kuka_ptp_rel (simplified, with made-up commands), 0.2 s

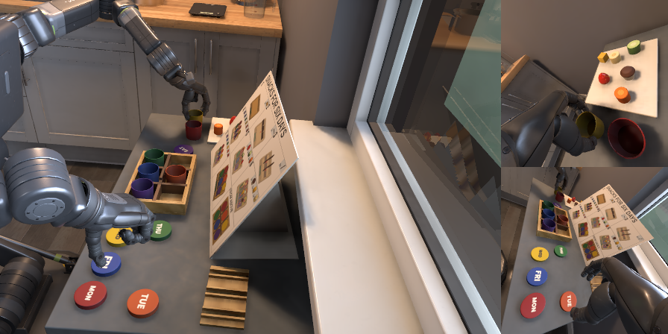R joints 128 84 -112 110 112 -61 -29, 442 -345 142, 0 0 -100, 64 77 0, 62, tips 15 8 124, 24 85 126, 6 85 126, -10 40 66, -21 39 59. L joints 119 58 -125 113 54 -76 105, 519 340 45, 0 0 -100, -75 -67 0, 45, tips 15 -15 124, 24 -75 125, 6 -75 125, -10 -40 61, -21 -39 55. Torso joints 181. Base. Camera 597 -821 641, 8 82 -56, 100 -5 8

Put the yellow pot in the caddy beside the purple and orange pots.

R: PTP_REL {A1 0.02, A2 0.06, A3 0.01, A4 0.06, A5 -0.02, A6 -0.02, A7 0.02}
L: PTP_REL {A1 1.51, A2 0.41, A3 0.95, A4 0.49, A5 1.58, A6 -1.37, A7 -1.34}
L: GRIP(30.5)
L: SET_ring({ring_x 0.1, ring_y -0.4, ring_z -2.2})
L: SET_little({little_x -0.7, little_y -0.1, little_z -1.5})
